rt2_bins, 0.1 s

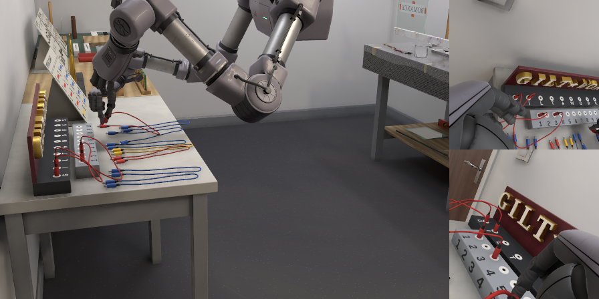R 560 -225 104, 10 35 -93, 72 62 31, 0, tips 12 35 124, 21 56 126, 5 44 67, -12 41 59, -27 39 54. L 498 250 369, -33 -83 -46, -84 2 55, 96, tips 15 12 123, 26 -105 124, 5 -106 125, -16 -106 122, -40 -102 103. Base. Camera 500 1646 648, -17 -93 -34, -98 18 0

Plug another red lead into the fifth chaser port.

0 137 138 130 135 146 118 255 128 128 128 128 128 128 128 128 128 128 128 128 128 128 128 128 128 128 128 128 128 0 128 128 128 128 128 128 128 128 128 128 128 128 128 128 128 128 128 128
